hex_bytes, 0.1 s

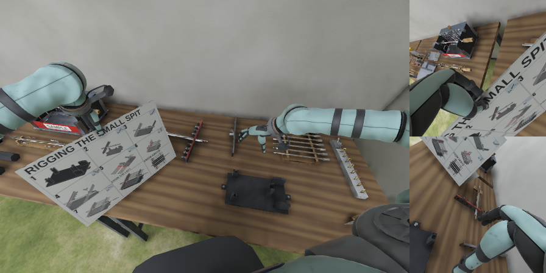R 183 494 401, 0 100 -1, -81 0 58, 81, tips 13 -10 103, 18 89 104, 3 90 105. L -334 383 365, 20 96 -18, 72 -26 -64, 0, tips 14 -33 104, 19 -42 105, 4 -43 104. Base. Camera 716, 0 74 67, 100 0 0

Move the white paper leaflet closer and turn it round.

8008008008008008000008008008008008008008008008007F57AD7F17FA829758FFF800800800800800800800800800800800800
